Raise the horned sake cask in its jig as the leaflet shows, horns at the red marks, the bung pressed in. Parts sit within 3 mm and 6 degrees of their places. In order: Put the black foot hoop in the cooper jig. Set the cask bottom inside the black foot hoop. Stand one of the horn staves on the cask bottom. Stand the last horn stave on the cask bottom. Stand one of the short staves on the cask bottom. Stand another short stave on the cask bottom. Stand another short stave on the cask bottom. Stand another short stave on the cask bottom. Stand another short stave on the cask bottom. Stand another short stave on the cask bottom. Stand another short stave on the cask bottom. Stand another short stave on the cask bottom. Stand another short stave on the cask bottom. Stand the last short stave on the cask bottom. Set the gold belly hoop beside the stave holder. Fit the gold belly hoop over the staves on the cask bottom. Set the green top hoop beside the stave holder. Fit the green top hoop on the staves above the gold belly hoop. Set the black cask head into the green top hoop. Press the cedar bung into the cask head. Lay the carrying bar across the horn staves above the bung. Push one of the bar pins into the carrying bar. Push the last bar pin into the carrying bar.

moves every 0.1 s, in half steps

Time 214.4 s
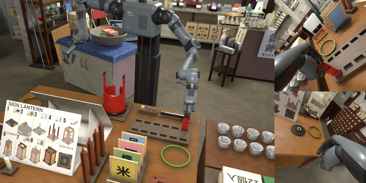C532 R379689653500600500426500433016t517530623i525564625m506563625r487540567e392596749 L579701518510599490528507596018t517470623i525436625m506437625r487460567e602644632

Lt500496500i500505500m500505500
Lt500496500i500505500m500505500
Li500505500m500505500
Lt500496500i500505500m500506500
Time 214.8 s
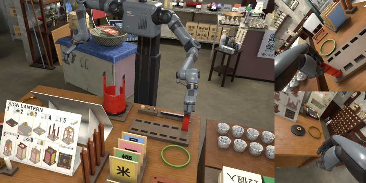C532 R379689653500600500426500433016t517530623i525564625m506563625r487540567e392596749 L579701518510599490528507596007t517466623i525442625m506443625r487460567e602644632

Lt500496500i500505500m500506500
Lt501500500i500502500m500501499
L500500500t501488496i500505498m500505497r500500499
Lt503477491i499510496m500510494r500500497
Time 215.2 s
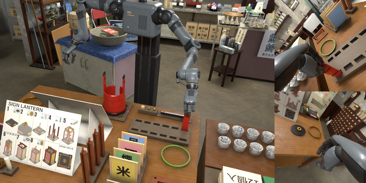C532 R379689653500600500426500433016t517530623i525564625m506563625r487540567e392596749 L579701518510599490528507596004t517465624i524444625m506445625r487460567e602644632

Lt504469485i499514493m500514492
Lt504471486r500500497
Lt504471487i499515493m500515492r500500497
Li499516493r500500497
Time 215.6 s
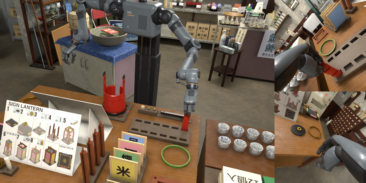C532 R379689653500600500426500433016t517530623i525564625m506563625r487540567e392596749 L579701517510599490528507596001t517463623i524444624m506445624r487460563e602644632

Lr500500497
hold
Lr500500497
hold
L500498500
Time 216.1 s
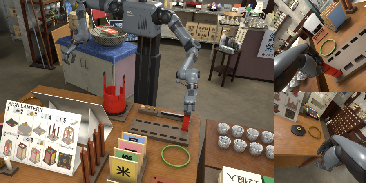C532 R379689653500600500426500433016t517530623i525564625m506563625r487540567e392596749 L579701517510599490528507596001t517463623i524444624m506446624r487460559e602644632

L500492500r500499499
L500484500
L499470503
L492458507r500499499
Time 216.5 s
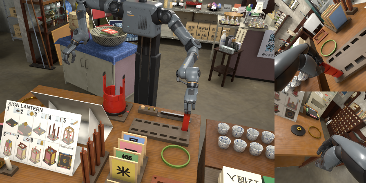C532 R379689652500600500426500433016t517530623i525564625m506563625r487540567e392596749 L579697518510599490528507596001t517463623i524444624m506446624r487459558e603643632

L476452525
L456452546
L433458568
L418464585
